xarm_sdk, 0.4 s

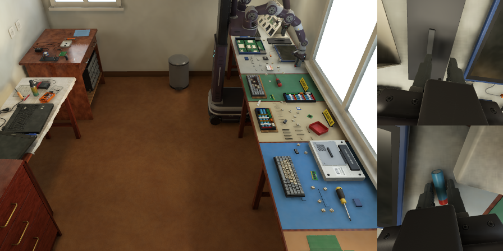R 534 -236 18, 0 1 -100, 46 -89 -1, 26. L 489 224 96, -1 0 -100, -1 -100 0, 30. Base. Camera -456 -2674 1435, 0 75 -66, 100 0 0
right.set_servo_cartesian([533.6, -236.2, 18.4, -179.7, -0.1, 27.5])
right.set_gripper_position(233)
left.set_servo_cartesian([489.4, 223.6, 96.3, 179.8, 0.5, -0.4])
left.set_gripper_position(269)
base.move(0.0, 0.0, 0.0)

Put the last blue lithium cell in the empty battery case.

right.set_servo_cartesian([533.8, -236.5, 17.4, -179.9, -0.5, 27.5])
right.set_gripper_position(0)
left.set_servo_cartesian([489.1, 223.6, 96.4, 179.8, 0.5, -0.4])
base.move(-0.2, 0.0, 0.0)
